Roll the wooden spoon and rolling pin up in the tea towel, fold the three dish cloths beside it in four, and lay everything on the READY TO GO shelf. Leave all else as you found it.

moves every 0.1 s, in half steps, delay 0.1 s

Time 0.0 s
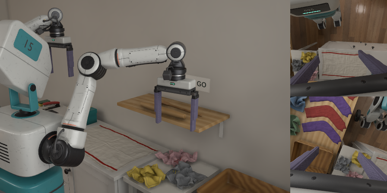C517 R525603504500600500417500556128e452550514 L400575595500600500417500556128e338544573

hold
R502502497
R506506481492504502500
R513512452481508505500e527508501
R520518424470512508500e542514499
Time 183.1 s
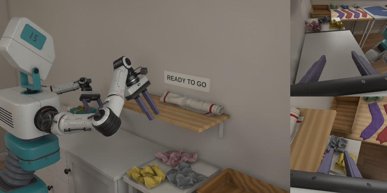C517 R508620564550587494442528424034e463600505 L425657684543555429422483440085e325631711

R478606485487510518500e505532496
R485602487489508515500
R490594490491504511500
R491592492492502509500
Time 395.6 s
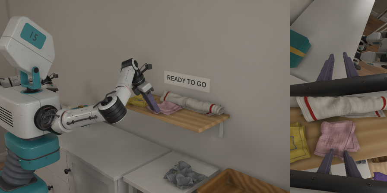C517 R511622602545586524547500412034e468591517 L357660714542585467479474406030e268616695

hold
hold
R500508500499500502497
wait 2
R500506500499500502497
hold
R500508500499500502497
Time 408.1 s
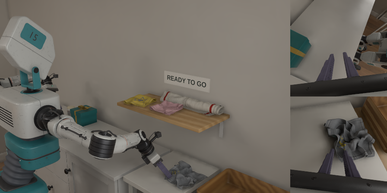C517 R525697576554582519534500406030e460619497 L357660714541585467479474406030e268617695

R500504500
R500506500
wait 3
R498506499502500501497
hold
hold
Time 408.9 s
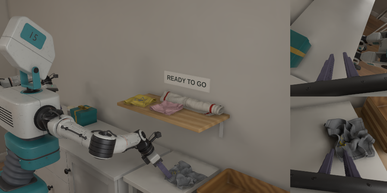C517 R525697576554582519534500406030e460619497 L357660714542585467479474406030e268617695

R500508500
R500508500499500502497
hold
R498506499501500503497
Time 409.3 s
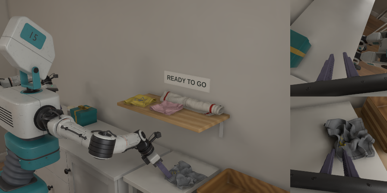C517 R526697576554582519534499406025e460619497 L357660714542585467479474406030e268617695

hold
R500506500502500501497
hold
R497506501501500503497
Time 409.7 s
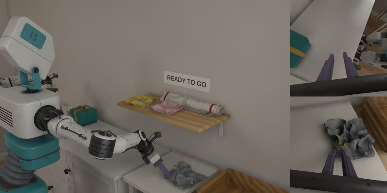C517 R526697576554582519534499406020e460619497 L357660714542585467479474406030e268617695

hold
R500506500499500502497
hold
R500504500502498501497
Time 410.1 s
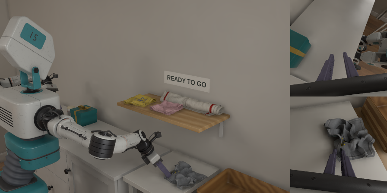C517 R526697576554582519534499406014e460619497 L357660714542585467479474406030e268617695

hold
R499506502502500501497
hold
R498504499499500502497
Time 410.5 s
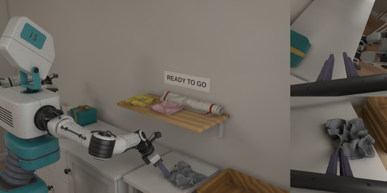C517 R526697576554582520534500406007e460619497 L357660714542585467479474406030e268617695

R498506499
hold
hold
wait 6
R491500500503504502500
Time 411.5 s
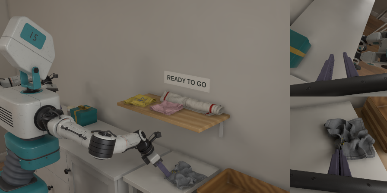C517 R525697576554582519534499406002e460619497 L357660714542585467479474406030e268617695

R481490501505508503500
R468476503507514504500
R459468507510518503500
R453470514510520503500
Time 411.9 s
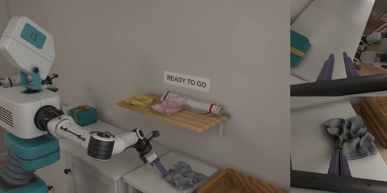C517 R522694576554582519529503404002e458620496 L357660714541585467479474406030e268617695

R450476522509522505500
R448484530508520507500
R445488535508516507500
R445492540506514506500
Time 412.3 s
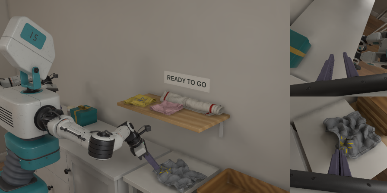C517 R511689581554583516513511401002e460619497 L357660714541585467479474406030e268617695

R444494542506514506500
R442494545508514507500
R441494547508514507500
R441494547505514507500
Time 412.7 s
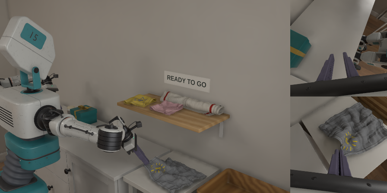C517 R498687590552584515502516401002e467615506 L357660714541585467479474406030e268617695

R442496550505514507500
R443498551508514507500
R443498551508514507500
R444498549508514507500e523480585
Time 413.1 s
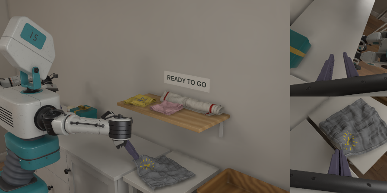C517 R486686601550586514491521403002e475612522 L357660714541585467479474406030e268617695

R446500550505512507500e520484583
R450498552505508507500e513490579
R450500555505506507500e507494580
R452498556506506506500
